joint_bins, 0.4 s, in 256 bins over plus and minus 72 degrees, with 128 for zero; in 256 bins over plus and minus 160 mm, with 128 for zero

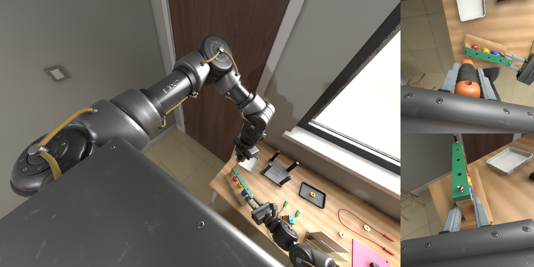R joints 39 32 -117 83 29 -2 -130, 412 -73 73, 43 77 -47, 87 -49 0, 24. L joints 97 3 -128 94 -51 4 -26, 495 71 263, 0 -1 -100, -45 -89 1, 32. Torso joints 936. Base. Camera 111 44 866, 50 36 -78, 59 -81 0

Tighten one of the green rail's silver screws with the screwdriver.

128 128 128 128 128 128 128 41 127 128 129 128 126 128 38 0 127 128 128 128
